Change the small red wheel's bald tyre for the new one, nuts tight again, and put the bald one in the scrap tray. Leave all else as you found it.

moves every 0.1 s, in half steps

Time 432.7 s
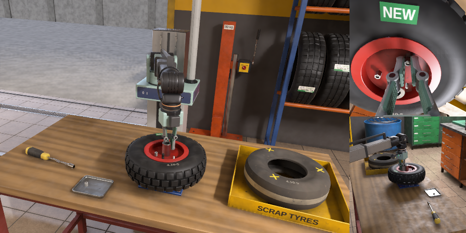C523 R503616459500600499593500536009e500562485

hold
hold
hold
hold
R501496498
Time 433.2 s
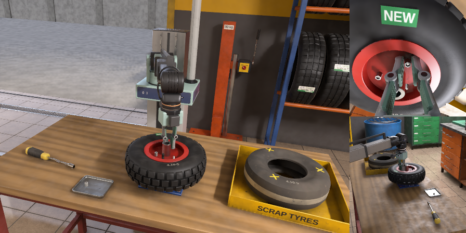C523 R502615460500600500593500536013e500561485

R501470498
R498440499500494500500
R496420499500470500500
R489420496500438500500
R474436490500402500500
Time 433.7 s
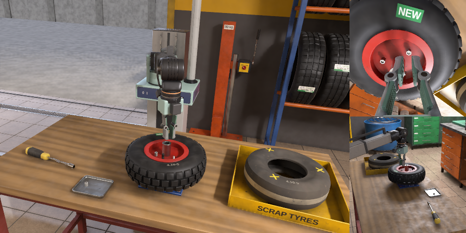C523 R502603460500600500584500554013e500552484

R457454484500376500505
R438472478500360500500
R421486472500354500500
R398496463500350500500
R380500456500350500500
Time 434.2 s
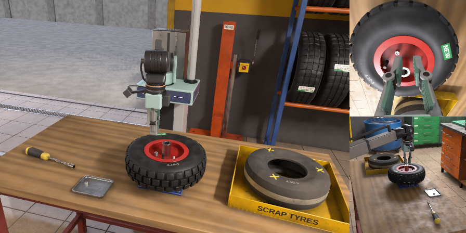C523 R489599455500600500514500599018e489547480

R363500450500352500500
R354500446500354500500
R350502445500356500500
R350506445500358500500
R352522445499356502500
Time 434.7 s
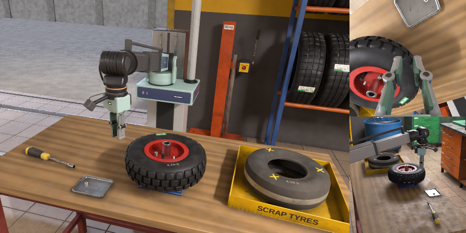C523 R458599443501600500418500557018e463547469

R357542448499354502500
R376570455499352502500
R402594465500350500500
R434610477500350500500
R463614486500350500500
